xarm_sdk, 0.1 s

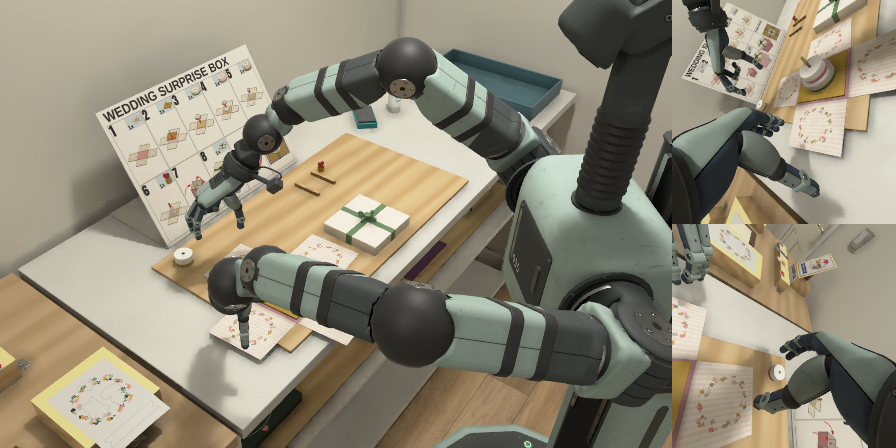R 624 -236 121, 0 -1 -100, 96 27 0, 66, tips 13 0 104, 20 79 105, 5 78 105, -8 34 55. L 577 -28 92, 0 0 -100, -25 97 0, 81, tips 13 10 103, 18 -89 104, 3 -89 105, -11 -90 102. Base. Camera 468 718 880, -5 -78 -62, -100 6 1
right.set_servo_cartesian([623.9, -236.2, 121.5, 179.9, 0.6, 105.9])
right.set_gripper_position(698)
right.move_thumb(12.7, -0.3, 104.3)
right.move_index(20.3, 78.6, 105.4)
right.move_middle(4.8, 78.2, 105.4)
right.move_ring(-8.4, 33.9, 55.3)
left.set_servo_cartesian([576.7, -27.8, 92.2, 180.0, 0.3, -165.5])
left.set_gripper_position(850)
left.move_thumb(12.6, 10.3, 103.3)
left.move_index(17.7, -89.0, 104.3)
left.move_middle(3.4, -89.5, 105.3)
left.move_ring(-10.6, -90.1, 102.1)
base.move(0.0, 0.0, 0.0)

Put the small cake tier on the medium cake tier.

right.set_servo_cartesian([669.2, -255.2, 111.6, 179.4, 0.4, 98.9])
right.move_thumb(12.6, -0.2, 104.4)
right.move_index(20.3, 78.8, 105.4)
right.move_middle(4.7, 78.4, 105.4)
left.set_servo_cartesian([576.8, -27.9, 92.0, 180.0, 0.2, -165.5])
